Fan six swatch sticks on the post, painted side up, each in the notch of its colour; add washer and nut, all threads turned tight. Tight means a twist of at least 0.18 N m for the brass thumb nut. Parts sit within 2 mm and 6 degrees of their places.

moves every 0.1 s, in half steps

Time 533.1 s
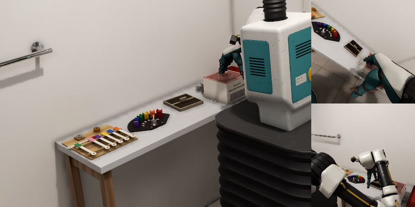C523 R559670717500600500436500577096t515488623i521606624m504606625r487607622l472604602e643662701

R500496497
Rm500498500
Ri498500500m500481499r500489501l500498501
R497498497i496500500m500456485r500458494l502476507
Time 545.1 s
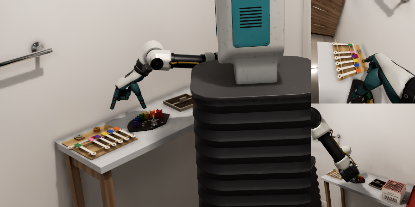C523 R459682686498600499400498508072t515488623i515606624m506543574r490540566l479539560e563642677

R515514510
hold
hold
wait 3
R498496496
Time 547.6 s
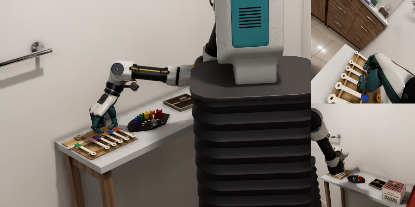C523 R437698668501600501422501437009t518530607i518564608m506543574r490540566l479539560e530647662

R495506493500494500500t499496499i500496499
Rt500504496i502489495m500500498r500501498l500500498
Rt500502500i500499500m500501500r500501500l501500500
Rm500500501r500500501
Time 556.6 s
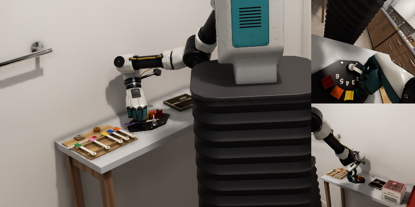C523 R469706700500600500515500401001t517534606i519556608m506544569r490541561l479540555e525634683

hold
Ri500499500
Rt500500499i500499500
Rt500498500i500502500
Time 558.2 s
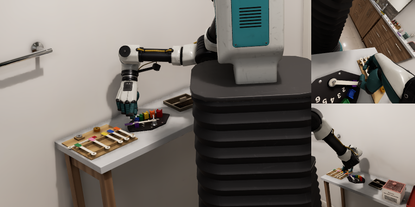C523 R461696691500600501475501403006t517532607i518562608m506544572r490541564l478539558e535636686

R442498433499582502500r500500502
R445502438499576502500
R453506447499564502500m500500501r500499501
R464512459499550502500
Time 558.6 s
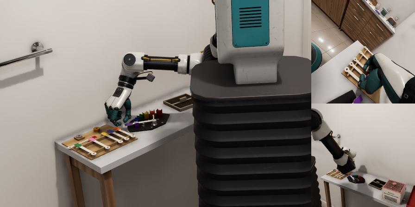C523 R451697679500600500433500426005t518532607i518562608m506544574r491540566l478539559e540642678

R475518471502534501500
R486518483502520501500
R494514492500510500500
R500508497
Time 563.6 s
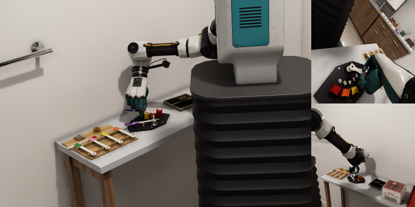C523 R470697706500600500476500403000t518534607i518556609m507544569r490541561l479540555e540630694

R500498497
R500502497
R498506496
R498506496
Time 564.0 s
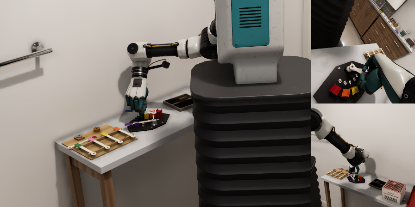C523 R470698705500600500476500403000t518534607i518556609m507544569r490541561l479540555e540630693

R498504496
R498504496
R500504494
R498502496
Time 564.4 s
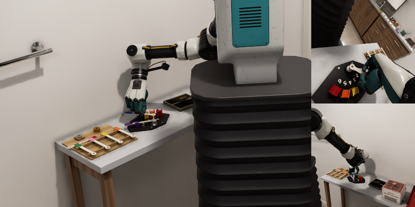C523 R470700705500600500476500403000t518534607i518556609m507544569r490541561l479540555e539631692

R498500496
R500500497
R503500497
hold
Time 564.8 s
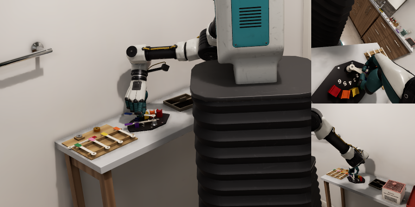C523 R470701705500600500476500403000t518534607i518556609m507544569r490541561l479540555e538632692

R501498498t500502499i501497498m500500499
R500498500
R498498499
hold
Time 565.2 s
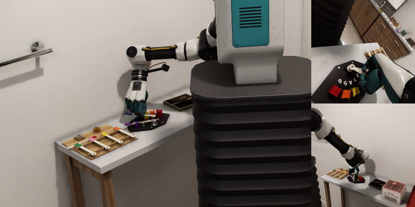C523 R469701705500600500476500403001t518534607i519556608m507544568r490541561l479540555e538632691

R500498497
hold
R501500498
hold
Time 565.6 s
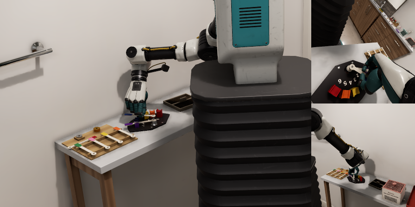C523 R469701705500600500476500403001t518534607i519556608m507544568r490541561l479540555e538632691

hold
hold
R501500496
R501506496
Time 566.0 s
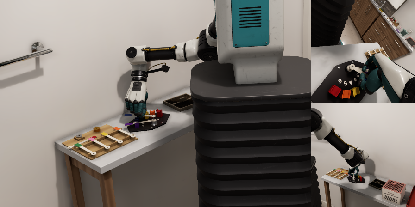C523 R469702705500600500476500403001t518534607i519556608m507544568r490541561l479540555e538632691

R501510498
R501510498
R501510498
R500508497
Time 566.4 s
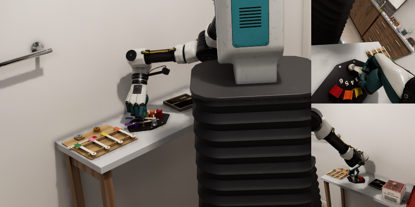C523 R470705705500600500476500403001t518534607i519556608m507544568r490541561l479540555e536633690

R498504499
R500502497
hold
hold
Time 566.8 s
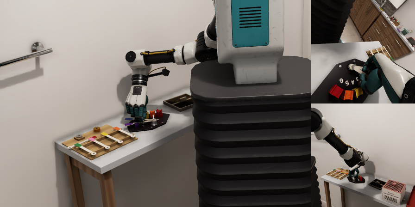C523 R469706705500600500476500403001t518534607i519556608m507544568r490541561l479540555e536633689

R501496498
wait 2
Rt500501499i500499499
Rt499500500i500499500
Rt500498500i500502500
Rt500496501i500504500
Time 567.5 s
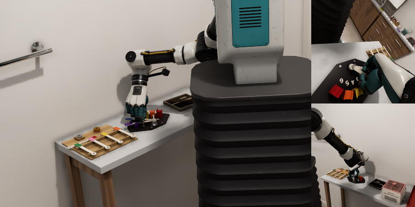C523 R469705705500600500476500403001t518534607i519556608m507544568r490541561l479540555e536633689

Rt500496500
hold
Rt500496500
hold
R502494501
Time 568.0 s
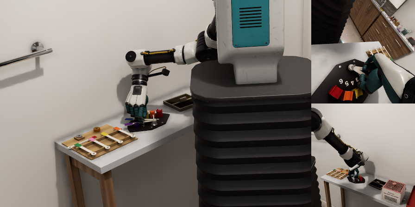C523 R469705704500600500476500403005t519532606i519560608m507544568r490541561l479540555e536633689

R502488501t499496502
R500476500500502500500t499496502
R498462496t499498501i500502500
R487456484500506500500t499503500i499502500m500500503r500500502l500500502
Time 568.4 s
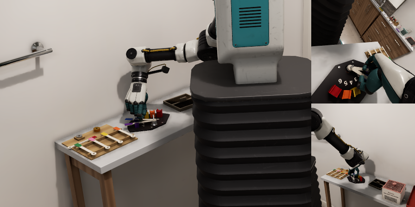C523 R469702705500600500475500403009t518528607i519560608m507544568r490541561l479540555e538632691

R468458463500512500500t500504499m500500505
R448470441500518500500r500500503
R434482426500524500500t500502499m500500503l500500502
R426492420500526500500r500500502
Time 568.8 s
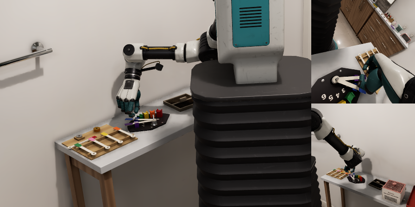C523 R460696695500600500465500406006t518532606i518562608m507543573r490540564l478540557e537634688

R424494420500528500500r500500502
R422496419500528500500l500499501
R424496420500528500500m500500501
R428498421500526500500l501499501
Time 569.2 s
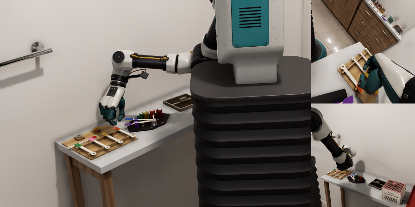C523 R445696679500600500448500415005t518532606i518562608m507543574r490540566l478539559e529641675

R428496421502526501500
R426498420502528501500
R425498418502528501500
R430502425500526500500
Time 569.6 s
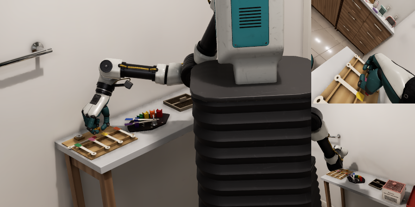C523 R430696664500600500432501426005t518532606i518562608m507543574r490540566l479539560e519644659

R442506438500522500500
R458512454500516503500
R475516468500510503500
R487516481502506501500
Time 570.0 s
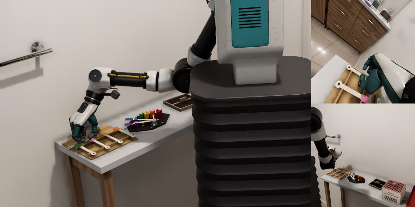C523 R421699654500600500424500435005t518532606i518562608m507543574r490540566l479539560e513643649

R495512491
hold
R500500497
hold
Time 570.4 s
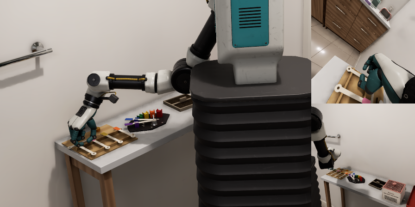C523 R420701653500600501423500436005t518532606i518562608m507543574r490540566l479539560e512643648

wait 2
R503500500
R503508500
R504522501
R506530500
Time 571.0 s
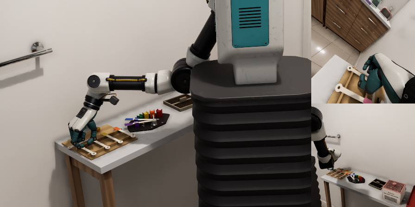C523 R420703653500600501424500436005t518532606i518562608m507543574r490540566l479539560e512643648

R506524500
R503512500
R501502498
hold
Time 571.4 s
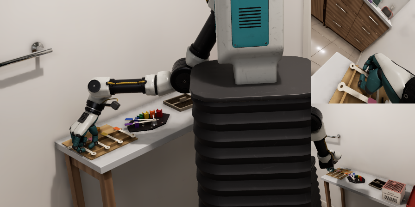C523 R421707653500600501423500436005t518532606i518562608m507543574r490540566l479539560e511642648

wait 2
R501498498t500505500i501495500
hold
Ri500495500
Rt500498500i500499500
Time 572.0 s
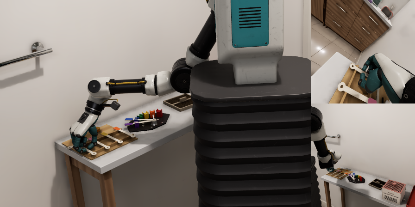C523 R421707653500600501423500436000t517536607i519558608m507543574r490540566l479539560e511642648

Rt500499499i500498498m500500499r500500499l500500499
Rm500500497r500500497l500500498
Rt500501499i500497499l500500497
Ri500498500m500500497r500500497
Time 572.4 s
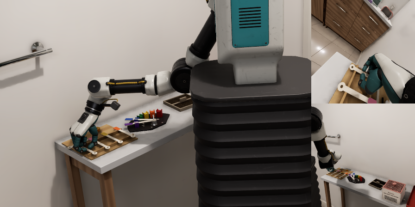C523 R421707653500600501423500436001t517534606i519557607m507543572r490540564l479539558e511642648

Rt500502499m500500497l500501498
Ri500498499r500501498
Rt500503499
Rm500500499l501500499
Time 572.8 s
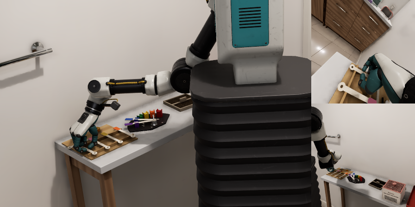C523 R421707654500600501423500436000t517534606i519556608m507543569r490541561l478540556e511642648

R501492498
R501484498
R503474500
R506460502500498500500
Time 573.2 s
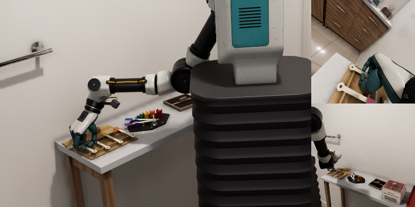C523 R421705654500600501423500436000t517535606i518556608m507543568r490541561l479540555e512643648

R517454514
R537454534500496500500
R556468555500494500500
R569480571500492500500
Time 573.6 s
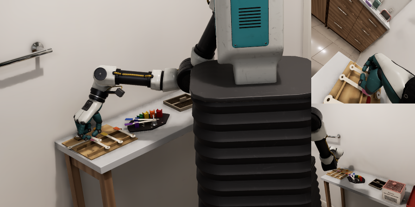C523 R427697660500600501425500434000t517535606i518556608m507543568r490541561l479540555e518645654

R576490580498492499500
R580494583498490499500
R578496581500490500500
R578498578500492500500
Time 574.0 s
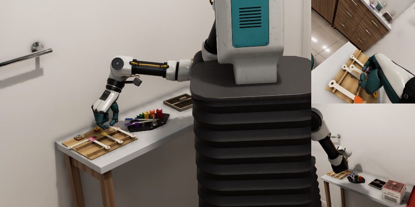C523 R442696676500600500430500429000t517535606i518556608m507543568r490541561l479540555e532644670

R578498578500492500500
R578498578500492500500
R576496580500490500500
R580498583500490500500
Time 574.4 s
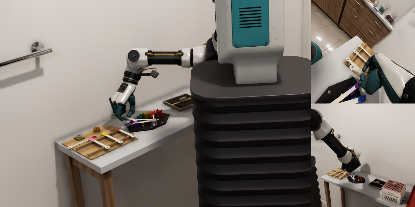C523 R457696692500600501434500425000t517535606i518556608m507543568r490541561l479540555e545636687

R570498575500492500500
R559500563498494499500
R548500548498494499500
R534502534
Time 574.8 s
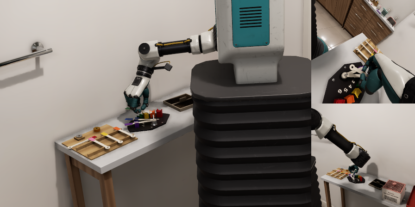C523 R469696706500600500438500422000t517535606i518556608m507543568r490541561l479540555e553626698

R523502522
R514504512
R506502505
hold
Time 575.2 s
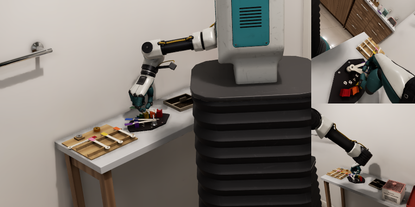C523 R473698709500600500438500421000t517535606i518556608m507543568r490541561l479540555e554624700

hold
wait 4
R498496496
hold
hold
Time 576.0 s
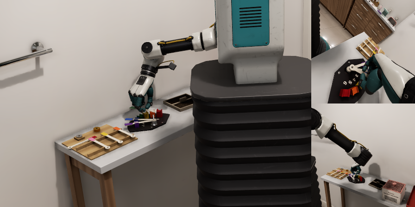C523 R472698709500600500438500421000t517535606i518556608m507543568r490541561l479540555e554624700

hold
R498502499502502501500
R498508499502506501500
R500510497500508500500
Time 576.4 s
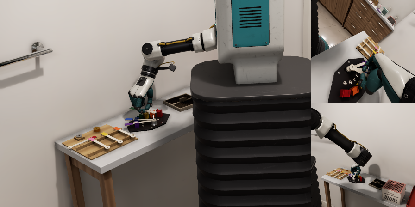C523 R472699709499600500436500423000t517535606i518556608m507543568r490541561l479540555e554625699

R500506497500506500500
R497504497500504500500
R495504496
R495502496
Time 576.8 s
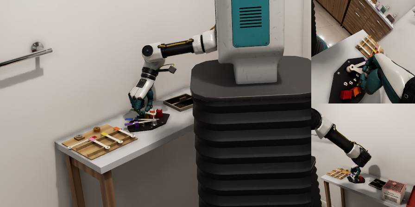C523 R471700709499600500434500424000t517535606i518556608m507543568r490541561l479540555e554626698

R498500496
R500500497
R503500497
R501500498
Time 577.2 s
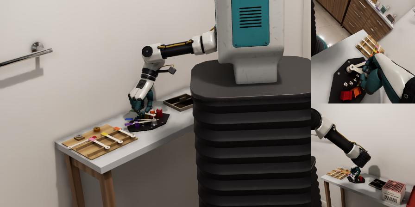C523 R471701709499600500434500424000t517535606i518556608m507543568r490541561l479540555e554627698

hold
R500498500
R500498500t501502499i500497498
R498498499
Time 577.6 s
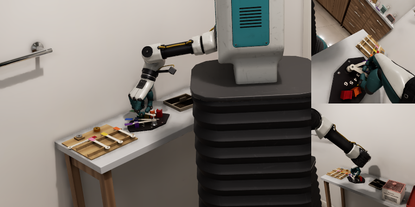C523 R471701709499600500434500424000t517534606i519556608m507543568r490541561l479540555e553627698

R498500496
hold
hold
R501498498
hold
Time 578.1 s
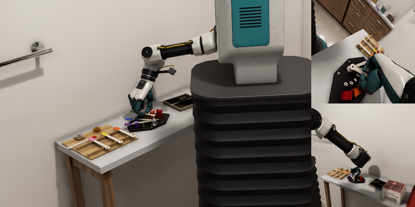C523 R471702709499600500435500424001t518534606i519556607m507543568r490541561l479540555e553627697

hold
hold
R501492498
R501490498500498500500
hold
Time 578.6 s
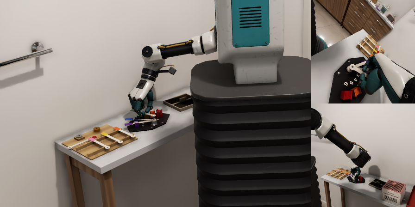C523 R472701709499600500435500424001t518534606i519556607m507543568r490541561l479540555e554627698

R498498499
R497502497
R497502497
R498500496
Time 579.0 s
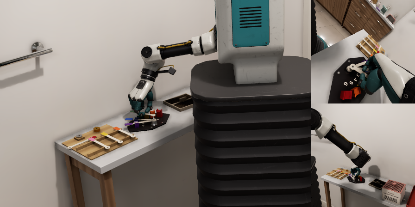C523 R471702709500600500435500424001t518534606i519556607m507543568r490541561l479540555e553627697

R501500496
R503500497
R503500500
R500498500
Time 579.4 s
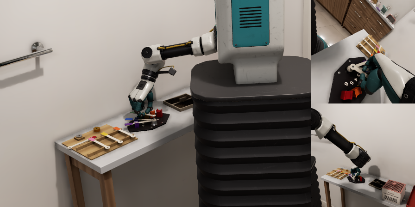C523 R472702709499600500435500424001t518534606i519556607m507543568r490541561l479540555e553627697

R497498500
R497498497
R498498496
hold
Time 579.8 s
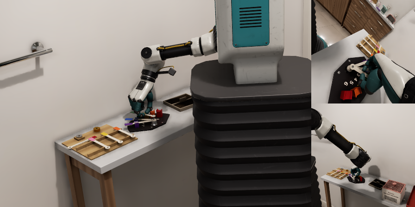C523 R471702709499600500435500424001t518534606i519556607m507543568r490541561l479540555e552628697

R501498498
R501498498
hold
hold
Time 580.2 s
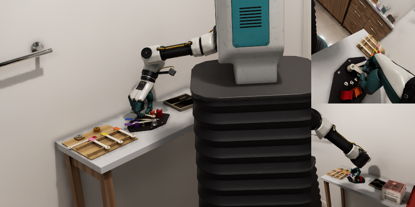C523 R471703709499600500435500424001t518534606i519556607m507543568r490541561l479540555e552628697

R500502497
R500506497
R500508497
R500506500
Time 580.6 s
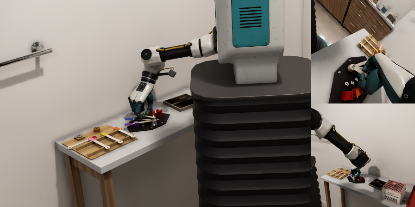C523 R471704709499600500435500424001t518534606i519556607m507543568r490541561l479540555e552629696

R500504500
hold
R500500497t500503499i500498500
hold
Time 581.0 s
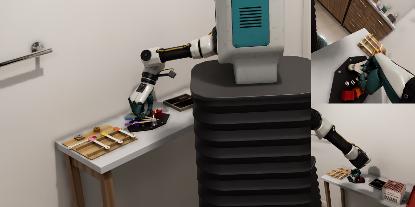C523 R471705709499600500435500424001t518534606i519556608m507543568r490541561l479540555e551629695

hold
hold
hold
Rt500502499i500499499
Rt500500499i500499500
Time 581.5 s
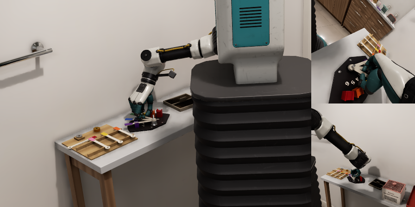C523 R471705709499600500435500424001t518534607i519556608m507543568r490541561l479540555e551629695

Rt500498500i500502500
Rt500496500i499504500
hold
hold
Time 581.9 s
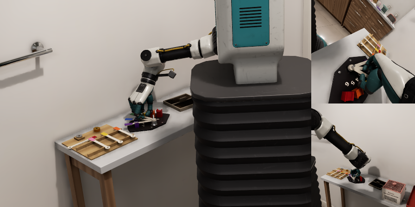C523 R471705709499600500435500424004t518533606i518559608m507543568r490541561l479540555e551629695

R502494501t500497501i500501500
R502488501t499497501
R500476500t499497501
R498464496t499497501
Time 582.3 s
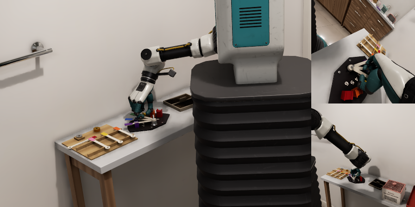C523 R471703709500600500435500424007t517530607i518560608m507543568r490541561l479540555e552628696

R489458483t500502500i500501500m500500502r500500502l500500502
R473460461500504500500m500500504
R455470439500508500500m500500505r500500502
R444482424500510500500r500500502l500500502
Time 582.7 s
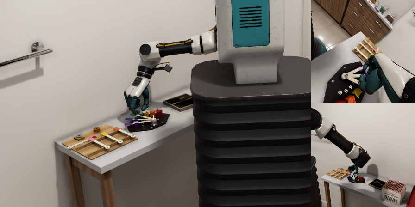C523 R467696703500600500433500426006t517531607i518561608m507543572r490541563l479540557e553628696

R437492416500510500500r500500502
R435496416500510500500m499500501r500500502
R436498418500510500500l500500501
R435498416500510500500r500499501
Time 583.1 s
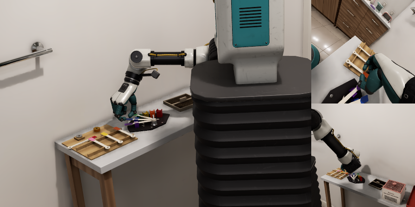C523 R454696687500600500428500430005t517532607i518561608m506543574r490541565l478540558e545639683

R442502423500508500500l500499501
R450508432500508500500
R465514452
R477516468502504501500l501500500
